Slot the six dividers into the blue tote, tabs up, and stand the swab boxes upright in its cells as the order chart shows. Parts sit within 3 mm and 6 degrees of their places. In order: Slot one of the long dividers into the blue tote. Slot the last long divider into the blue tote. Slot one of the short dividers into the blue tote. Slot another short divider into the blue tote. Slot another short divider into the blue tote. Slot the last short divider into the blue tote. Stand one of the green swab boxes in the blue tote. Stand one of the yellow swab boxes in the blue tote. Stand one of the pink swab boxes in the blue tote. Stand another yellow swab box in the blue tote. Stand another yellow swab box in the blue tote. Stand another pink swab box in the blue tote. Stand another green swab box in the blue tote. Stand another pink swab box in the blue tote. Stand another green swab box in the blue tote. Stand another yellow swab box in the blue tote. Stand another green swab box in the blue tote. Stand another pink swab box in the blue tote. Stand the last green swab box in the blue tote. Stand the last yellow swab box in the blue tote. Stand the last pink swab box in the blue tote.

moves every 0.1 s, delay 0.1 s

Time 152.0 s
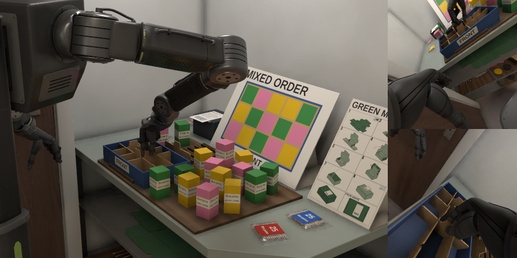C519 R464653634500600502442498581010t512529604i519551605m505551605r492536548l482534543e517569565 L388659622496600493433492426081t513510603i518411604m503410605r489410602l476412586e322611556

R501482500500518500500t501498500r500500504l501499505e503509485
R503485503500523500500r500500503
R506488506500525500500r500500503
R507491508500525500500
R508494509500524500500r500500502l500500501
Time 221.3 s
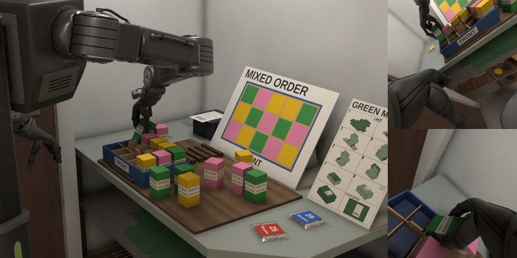C519 R455647669505600491443510582038t511510604i520561605m506560605r492535549l482534545e498574593 L388659622496600493433492426081t513510603i518411604m503410605r489410602l476412586e322611556

R499495499
R499486499
R499476499
R499465499502501497500i499496499
R501459500504502494500e508471501
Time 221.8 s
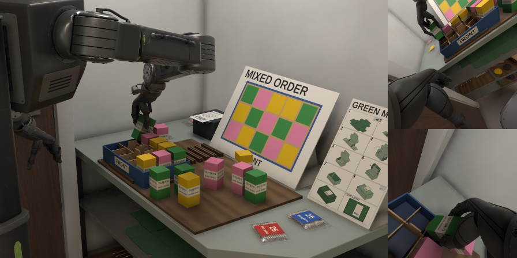C519 R455641669505599492443510581038t512511604i520561605m506561605r492535549l482534545e499570592 L388659622496600493433492426081t513510603i518411604m503410605r489410602l476412586e322611556

R510461508506504488500e505468503
R523469517508506485500e501472505
R536482528510507482500e496482507
R546493535511507481500e492492509
R551501539511507481500e487500513
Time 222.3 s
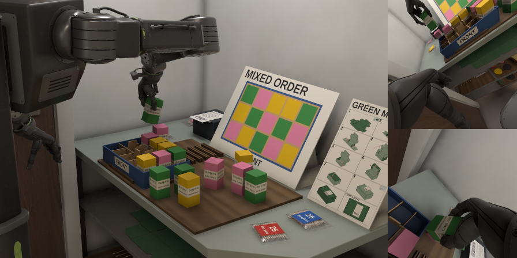C519 R466630677525597502452511587038t512511604i520561605m506561605r492535549l482534545e500561594 L388659622496600493433492426081t513510603i518411604m503410605r489410602l476412586e322612556

R552505539510507481500e484504513
R545512534509506484500
R536522526507505487500t500507500m499497499
R521534516505503491500
R510542507
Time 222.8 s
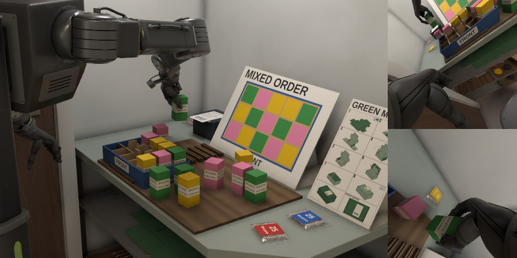C519 R484636690545589509462511592038t512511605i520561605m505561605r492535549l482534545e493565599 L388659622496600493433492426081t513510603i518411604m503410605r489410602l476412586e322611556

R503542501
R500537499
R499524498
R499513498
Rt499507499i500496500
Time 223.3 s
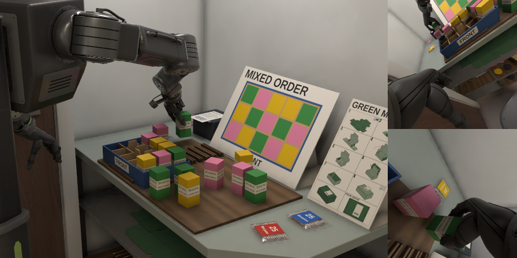C519 R485649691547588510462510592038t512511605i520561605m505561605r492535549l482534545e488574601 L388659622496600493433492426081t513510603i518411604m503410605r489410602l476412586e322611556

hold
R500499499
hold
R500504499
R500514499500500501500
